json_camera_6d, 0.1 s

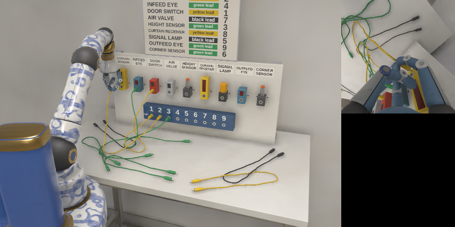R -274 -115 1624, 4 88 47, 25 -46 85, 12, tips 0 27 100, 7 0 142, -7 -1 142. Base. Camera 781, -2 -91 -41
{"arm": {"position": [-0.274, -0.115, 1.624], "rotation": [-0.968, -0.076, 0.237, 0.245, -0.462, 0.853], "gripper": 0.012, "thumb": [0.000, 0.027, 0.100], "index": [0.007, 0.000, 0.142], "middle": [-0.007, -0.001, 0.142]}, "base": [0.000, 0.000, 0.000]}

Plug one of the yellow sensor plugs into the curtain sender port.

{"arm": {"position": [-0.269, -0.113, 1.627], "rotation": [-0.964, -0.083, 0.253, 0.262, -0.460, 0.848], "gripper": 0.011, "thumb": [0.000, 0.028, 0.099], "index": [-0.006, -0.001, 0.134], "middle": [0.007, -0.002, 0.134]}, "base": [0.000, 0.000, 0.000]}
